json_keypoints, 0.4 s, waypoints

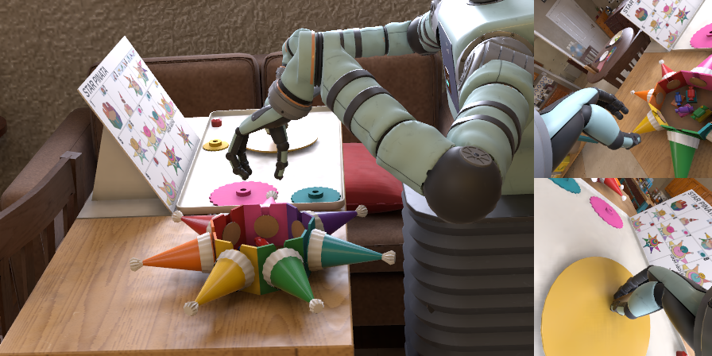R 436 -443 29, 0 0 -100, 71 70 0, 4, tips 13 30 105, 17 47 106, 4 47 106. L 413 280 224, 0 0 -100, -97 25 0, 36, tips 13 -15 105, 18 -64 105, 3 -64 105. Base. Camera 296 1504 716, 8 -92 -38, -100 -6 -7
{"right": {"points": [436.7, -442.9, 148.6, 427.8, -451.1, 28.6, 445.0, -434.3, 28.6], "thumb": [13.2, 30.5, 104.7], "index": [17.4, 47.4, 105.5], "middle": [3.7, 46.8, 105.7]}, "left": {"points": [412.7, 279.9, 343.6, 385.7, 286.7, 223.5, 440.4, 272.7, 223.6], "thumb": [12.8, -14.8, 104.6], "index": [18.1, -63.9, 105.0], "middle": [3.3, -63.8, 105.2]}, "base": [0.0, 0.0, 0.000]}

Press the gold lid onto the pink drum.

{"right": {"points": [440.4, -390.5, 183.3, 433.0, -397.2, 63.4, 447.2, -383.2, 63.3], "thumb": [13.9, 40.3, 101.5], "index": [17.2, 42.3, 103.6], "middle": [4.0, 42.7, 103.8]}, "left": {"points": [413.1, 279.8, 343.5, 386.0, 286.5, 223.5, 440.7, 272.5, 223.6], "thumb": [12.6, -14.2, 104.6], "middle": [3.6, -63.3, 105.1]}, "base": [0.1, -0.2, 0.000]}
